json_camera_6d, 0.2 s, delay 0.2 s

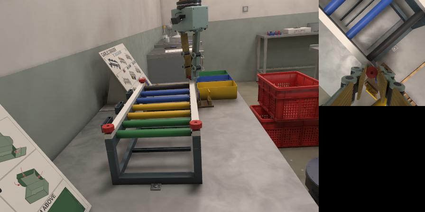R 127 -132 983, 8 94 32, -56 -23 80, 26. Base. Camera 372, -9 -94 -32
{"arm": {"position": [0.127, -0.132, 0.983], "rotation": [-0.825, 0.245, -0.510, -0.560, -0.226, 0.797], "gripper": 0.026}, "base": [0.000, 0.000, 0.000]}

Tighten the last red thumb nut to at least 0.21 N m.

{"arm": {"position": [0.126, -0.133, 0.983], "rotation": [-0.865, 0.232, -0.445, -0.494, -0.242, 0.835], "gripper": 0.041}, "base": [0.000, 0.000, 0.000]}
